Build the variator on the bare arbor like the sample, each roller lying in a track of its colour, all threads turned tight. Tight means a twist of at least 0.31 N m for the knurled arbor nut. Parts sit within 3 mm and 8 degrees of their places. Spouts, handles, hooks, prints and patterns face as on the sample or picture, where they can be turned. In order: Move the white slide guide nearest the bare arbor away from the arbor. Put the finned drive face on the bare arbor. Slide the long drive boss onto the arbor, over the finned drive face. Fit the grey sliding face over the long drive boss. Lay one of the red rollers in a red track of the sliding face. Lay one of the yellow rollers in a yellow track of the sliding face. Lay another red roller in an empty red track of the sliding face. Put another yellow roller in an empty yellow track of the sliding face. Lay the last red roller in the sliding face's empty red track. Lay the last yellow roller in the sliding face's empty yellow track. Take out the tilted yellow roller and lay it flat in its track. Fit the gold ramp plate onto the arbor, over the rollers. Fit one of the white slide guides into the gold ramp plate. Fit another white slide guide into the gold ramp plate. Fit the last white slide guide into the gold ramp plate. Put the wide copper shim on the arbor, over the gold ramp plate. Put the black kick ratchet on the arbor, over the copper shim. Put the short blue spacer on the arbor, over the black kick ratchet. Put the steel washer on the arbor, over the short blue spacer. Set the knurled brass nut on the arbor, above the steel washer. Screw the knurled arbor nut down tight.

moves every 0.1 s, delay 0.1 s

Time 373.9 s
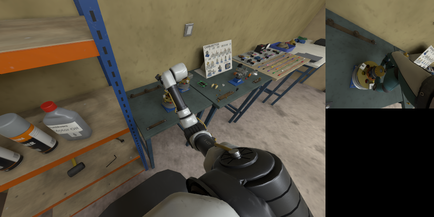C548 R513617398508600502476500597022t516521607i517572608m506543570r490541561l478540555e538614313 E469546

R499498498512441487500r500500502
R499498498516440488500r500500502
R499498498518441490500m500500501r500500502l500500501
R499498498519443494500r500500502l501500501
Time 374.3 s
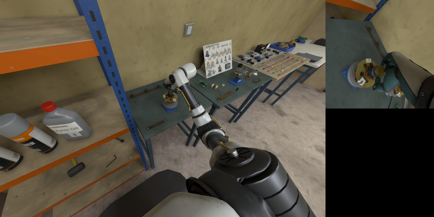C548 R512617399516595525415500553022t516521607i517572608m506544573r490541563l478540558e553611314 E469546

R500498498519446498500t500501500r500500502
R500498498518448502500r500499501l501500501
R501498499517450505500r500499501
R501498499516451507500
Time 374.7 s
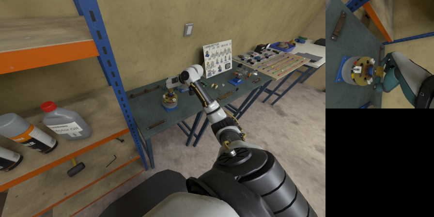C548 R511617400493585552401501485022t516521607i517572608m506544574r490541566l479540559e568603314 E469546

R501498500515451509500
R500498499513455510500
R499498499509465509500
R498498498505478506500
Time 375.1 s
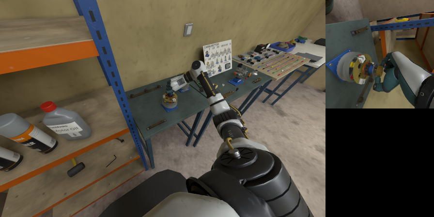C548 R510616400452572550429501430021t516521607i517572608m506544574r490540566l479540559e565596320 E469546

R499497498502490503500
hold
hold
R500499498
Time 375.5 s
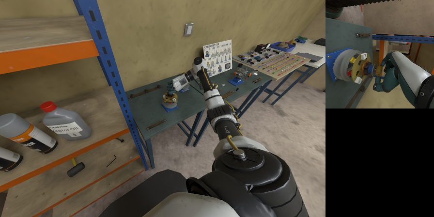C548 R509616399438566542444500417021t516521607i517572608m506544574r490540566l479540559e560594324 E469546

Rt500504500i500496500
R499499499500500499500t501505499i501495500
R499498499499500498500t501503500i501495500
Rt500499499i500500499
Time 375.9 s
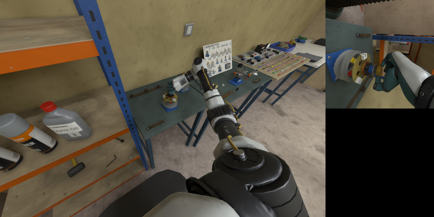C548 R509616399438567542444500417018t516523607i517569608m506544574r490540566l479540559e560594324 E469546

Rt500502498i500496498m500500499r500500499
Rt500507497i501493497m500500497r500500497l500500497
Rt501511497i502490496
R500498498500504500500m500500497r500500497
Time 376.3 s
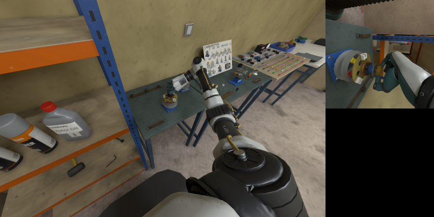C548 R509616399439568541444500417017t517524606i517568607m506544573r490540565l479540559e559594324 E469546

R500498498499510498500t501511497i502489496m500500497r500500497l501500498
R500498498496523495500m500500497r500500497l501501498
R499498498492534492500m500500497r500500497l501501498
R499498498488543491500i501489496m500500497r500500497l500500498
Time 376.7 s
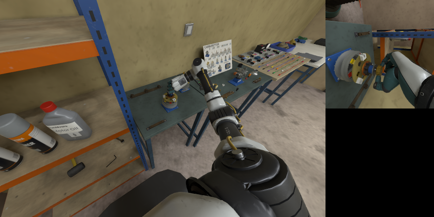C548 R510616400447571547434500425016t517525606i518568607m506544569r490540561l479540555e564596321 E469546

R499499499486547492500
R499499499484549494500m500500497r500501497l500500498
R499499499483550496500
R499499499482551499500
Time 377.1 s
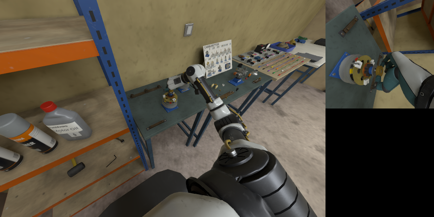C548 R511617400486583553403500474016t516525607i517568608m506544566r491540558l479540553e568601315 E469546

R499499500482553502500m500501498r499501499l500501499
R500499499483554505500
R500499499483555508500
R500499499485554510500r500502499l500501499
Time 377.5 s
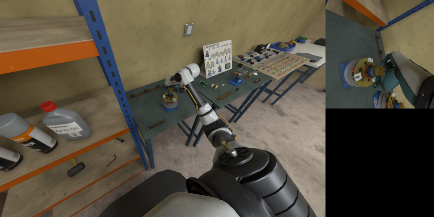C548 R512617400513594532408499540016t516525607i517568608m506545563r490541557l478541552e557609314 E469546

R500499498488554511500
R500499498491554511500
R500499498494554511500
R500499497497554510500
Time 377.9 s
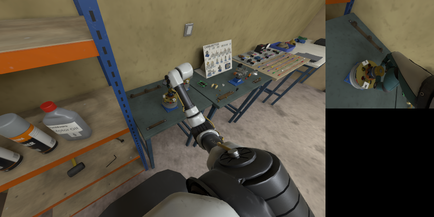C548 R512617399511599506455500590016t516525607i517568608m506545563r490543556l478542551e543613314 E469546

R500499497499554510500
R499499497501554510500
R499499497502554509500
R498499497504552508500
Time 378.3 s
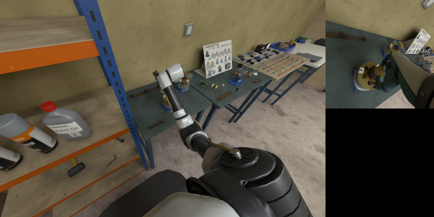C548 R513617398498600501523500597017t516525607i517568608m506545563r490543556l478542551e530615313 E469546

R498499497504549507500
R498499498505541505500
R498499498503529503500
R498499498502518502500
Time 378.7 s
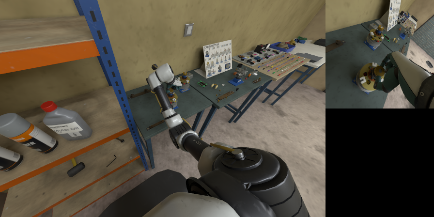C548 R512617398491599510576500565017t516525607i517568608m506545563r490543556l478542551e518613313 E469546

hold
hold
hold
R498499499500500500500t502508497i502491497
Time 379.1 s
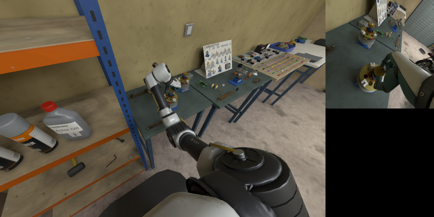C548 R512617398492599514585500552017t516525607i517568608m506545563r490543556l478542551e515612313 E469546

R498499499501499501500t501503499i501497499
R498499499500494500500t500499500i500501500
R499499499497486498500t499496500i499503500
R500498500495472496500t499495501i499503500
R500498500494460494500t499497500
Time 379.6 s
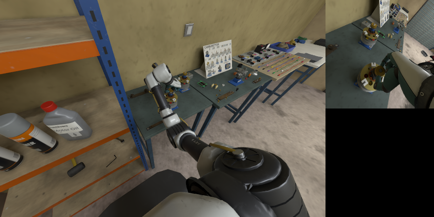C548 R512618398491599512581500558019t516523607i517570608m506545563r490543556l478542551e517613313 E469546

R501498500494449492500t500499500i500502500m500500501
R500498499495444491500t501501499m500499505r500499502l500499501
R500497499497441490500m500500506r500498506l501498505
R499497499500441490500m500500506r500498505l501497505
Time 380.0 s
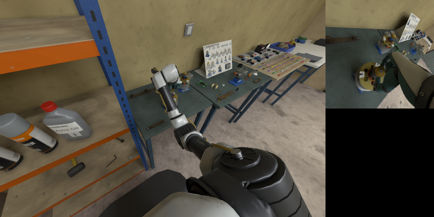C548 R513618398498600500534501594023t515520607i517573608m506544564r490543556l478542551e527615313 E469546

R499497500502441489500m500500506r500497505l501498505
R498498499504441489500m500499505r500498503l500500503
R498498499508440487500r500499503l500500503
R499498498512441487500
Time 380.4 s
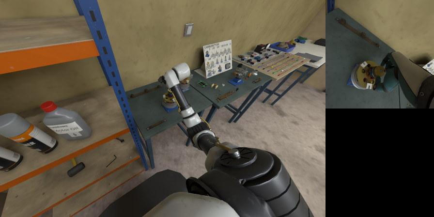C548 R513617399512599505458500591022t516521607i517573608m506544572r490539563l479539557e542613314 E469546

R499498498516441488500m500500501
R499498498518442491500r500501501l500500501
R499498498519444495500r500501501
R500498498518446498500r500501501
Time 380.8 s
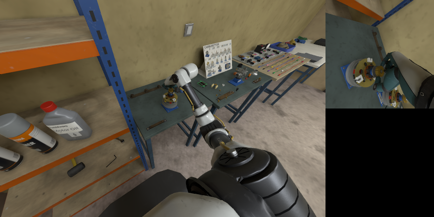C548 R512617400514593534407500536022t516521607i517573608m506543574r490539565l479539559e557609314 E469546

R501499498518449501500
R501498499517450504500r500500501
R501499499516451507500
R501498499514451510500
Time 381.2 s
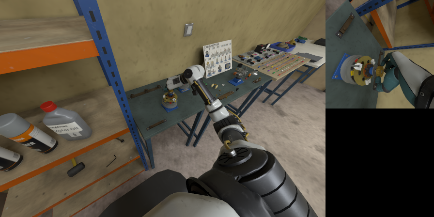C548 R511617400483582554405501469022t516521606i517573608m506544574r490540566l478539559e569601315 E469546

R500498499513454511500
R499497499509465509500
R498498498506478506500
hold
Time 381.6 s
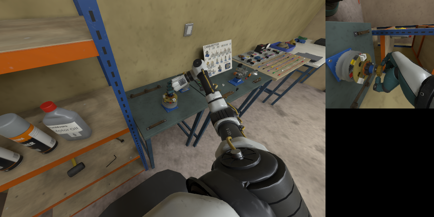C548 R510616400444569546437500422022t516521606i517573608m506544574r490540566l478539559e563595322 E469546

R500498498501496501500
R500497498
hold
Rt501504500i500496500
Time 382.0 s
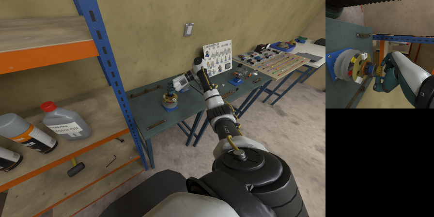C548 R509616399438566542445500417022t516521606i517573608m506544574r490540566l478539559e560594324 E469546

R499499498500501499500t501505500i500495500
R500498498499501498500i501495500
R500498498t500498500
Rt501502499i501496498m500500499r500500499
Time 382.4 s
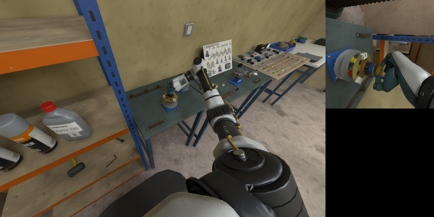C548 R509616399439567542444501417018t516523607i517569608m506544574r490540566l478539559e560594324 E469546

Rt501507497i501493496m500500497r500500497l501500497
Rt501512496i502490495
R500498499500504499500m500500497r500500497
R500498498499510498500t501511497i502489496m500500497r500500497l501500498
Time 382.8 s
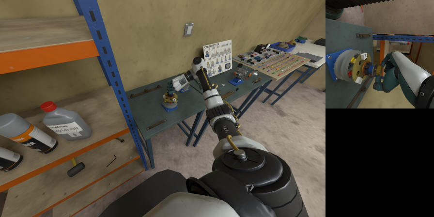C548 R509616399439568541444500417017t517524606i517568607m506544572r490540564l479539557e559594324 E469546

R501498498496522495500m500500497r500500497l501500498
R501498497492534492500m500500497r500500497l500500498
R500498498488544491500m500500497r500500497l500500498
R499498498486547492500
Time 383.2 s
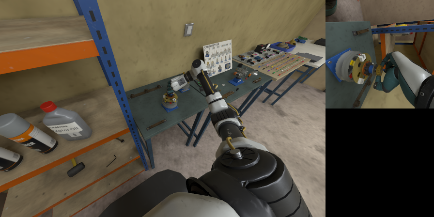C548 R510616400455574551425501433016t516525607i518568607m506544568r490540561l479539555e566597319 E469546

R499499499484549494500m500500497r500501498l500501498
R499499499483551496500
R499499499482552499500
R499499499482553502500m500501498r499501498l500501499
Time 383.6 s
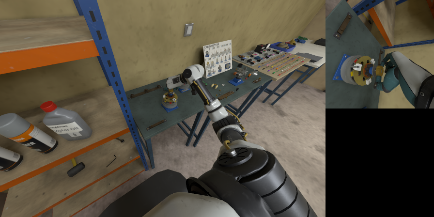C548 R511617400495586550401500489016t516525607i518568607m507544565r491540558l479540553e566603314 E469546

R500499499483554505500
R500499499484555508500
R500499498486554511500t503511496r500502499l500501499
R500499498488554512500
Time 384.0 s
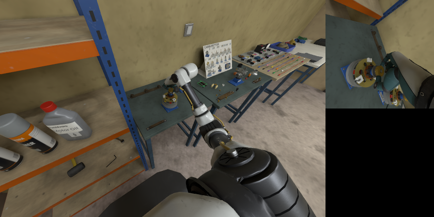C548 R512617399516596524417500555016t516525607i518568607m507545563r490541556l478541552e553611314 E469546

R500499498491554512500
R500499498494554511500
R499499497498554510500
R499499497500554510500
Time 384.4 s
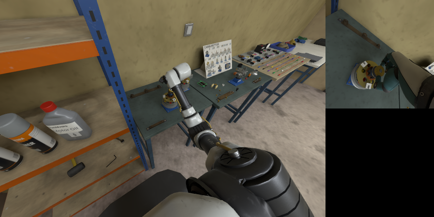C548 R513617399508600502472500596016t516525607i518568607m507545563r490543556l478542551e540614314 E469546

R499499497501554510500
R498499497502554509500
R498499497504552508500
R498499498505549507500
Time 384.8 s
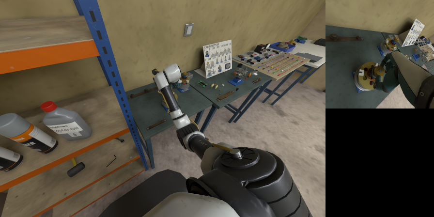C548 R512618398495600502540500592016t516525607i518568607m507545563r490543556l478542551e526615313 E469546

R498499498505541505500
R498499499504530503500
R498499499503517502500
R498499499501508501500
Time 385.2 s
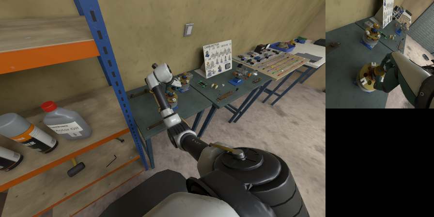C548 R512618398492599512582500558016t516525607i518568608m507545563r490543556l478542551e516613313 E469546

hold
hold
R498499500501500501500t503508497i501492498
R498499500501499501500t501503499i500497499
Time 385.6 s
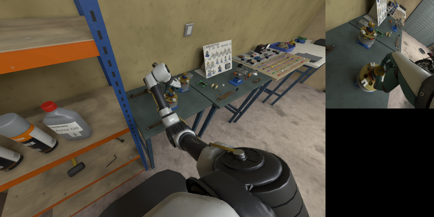C548 R512618398492599513586500552016t516525607i518568608m507545563r490543556l478542551e515612314 E469546

R499499500500493500500t500499500i500501500
R499499500497486498500t499496500i500503500
R500499500495472496500i500503500
R500498500494460494500
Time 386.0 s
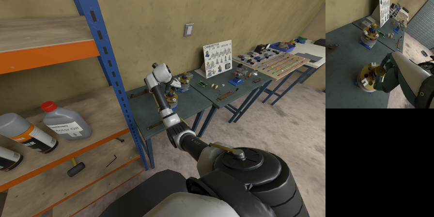C548 R512618398491599512581500558019t516523607i517570608m507545563r490543556l478542551e517613313 E469546

R501498499495449492500
R500497499496444491500t501500500i500501500m500499505r500498504l500498504
R499498499497441490500i499501500m500498507r500499504l500499503
R499497500499440489500m500498508r500498507l501498506
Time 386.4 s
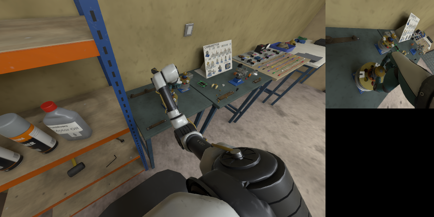C548 R513618398497600501534500594022t516521607i517572608m507544564r490542557l478541552e527615312 E469546

R499497500502440489500m500500506l500500503
R499498499504441489500m500501504r500500504l500500503
R498498498508441488500r500500502l500500502
R498498498511440487500r500500502
